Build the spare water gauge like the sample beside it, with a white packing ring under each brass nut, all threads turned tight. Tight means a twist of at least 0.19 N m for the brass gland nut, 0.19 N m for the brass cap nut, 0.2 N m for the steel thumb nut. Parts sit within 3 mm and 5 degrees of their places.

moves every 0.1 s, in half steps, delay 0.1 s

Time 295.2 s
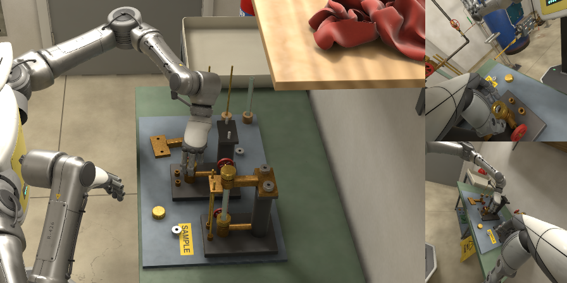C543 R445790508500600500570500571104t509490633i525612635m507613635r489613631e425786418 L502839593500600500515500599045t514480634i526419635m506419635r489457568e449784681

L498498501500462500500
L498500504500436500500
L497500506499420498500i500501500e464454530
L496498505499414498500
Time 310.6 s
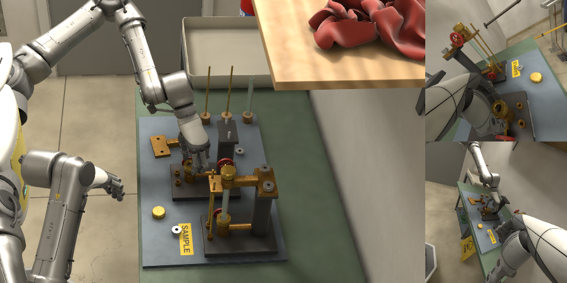C543 R445790507500600500570500571104t509490633i525612635m507613635r489613631e425786418 L502839593500600501435499576044t514479634i526419635m506420635r489456571e440761683

L496500500499410498500e518528495
L500498500499402498500
L499498498499398498500e542506453
L497498499499398498500
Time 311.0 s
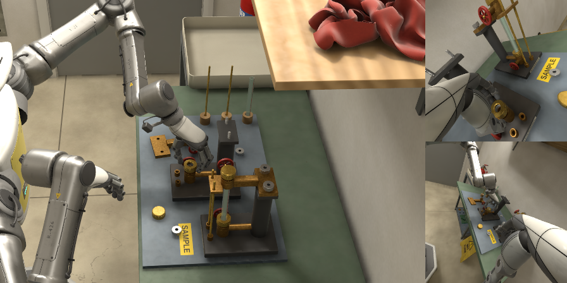C543 R445790508500600500570500571104t509490633i525612635m507613635r489613631e425786418 L501840593499600500403499525044t514479634i526419635m506420635r489456571e443765681

L497498499502398499500e551484416
L498500501503398501500
L498498501503398501500e545482398
L497498502503404501500
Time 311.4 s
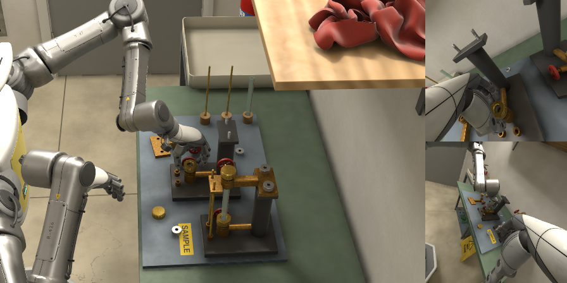C543 R445790507500600500570500571104t509490633i525612635m507613635r489613631e425786418 L502840593500600498413499450044t514479634i526419635m506420635r489456571e453763666

L496498500503418501500
L496498500503442501500
L497498502503472501500
hold
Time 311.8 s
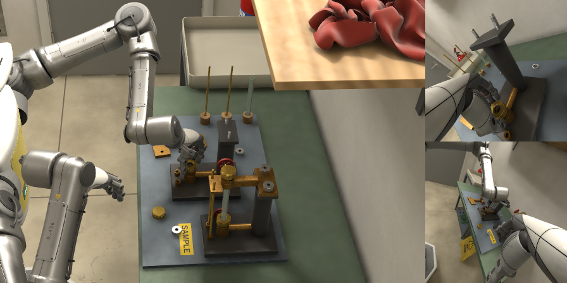C543 R445790507500600500570500571104t509490633i525612635m507613635r489613631e425786418 L502840593501600499450500413044t514479634i526419635m506420635r489456571e459761651

hold
hold
Lt501497500i500503500m501503500
Lt501495500i500505500m501504500
Lm500504500
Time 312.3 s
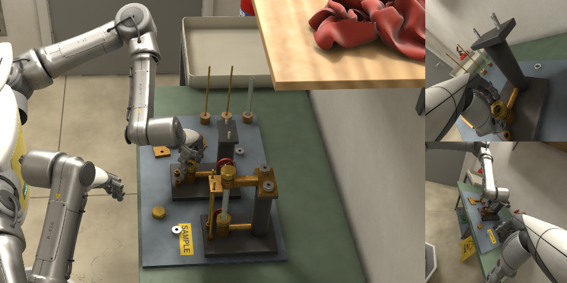C543 R445790507500600500570500571104t509490633i525612635m507613635r489613631e425786418 L502840593501600500451500413043t514479634i526420635m506420635r489456571e459761650

Lt501496500i500505500m500505500
Lt501496500i500505500m500505500
Lt500501500i500505500
Lt500497499i499501499m500501499
Lt501491498i499503499m500503499r500500498
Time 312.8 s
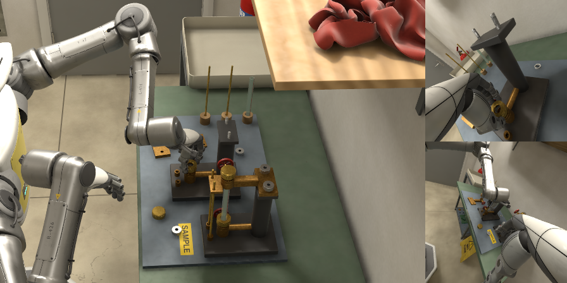C543 R445790508500600500570500571104t509490633i525612635m507613635r489613631e425786418 L502840593501600500451500413033t514476634i526426636m507426636r489456571e459761650

Lt501486497i499505498m499504498r500500497
Lt501487497m499505498r500500497
L497498502500512500500t501488498i499506499m500506498r500500497
L497498502500538500500t501488498r500500497
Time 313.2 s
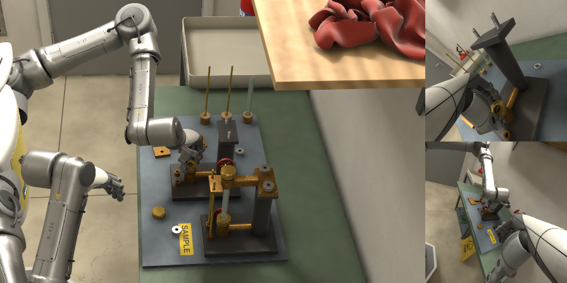C543 R445790507500600500570500571104t509490633i525612635m507613635r489613631e425786418 L502840593501600500450500413031t515473634i526426635m506426635r489456568e459761650

L498498504500566500500t500489498i499507499r500500497e482502549
L498498504498588501500t500489497r500499497
L498498504498598501500t500488497r500499497e463510588
L498498504500602500500t500488497r500499497
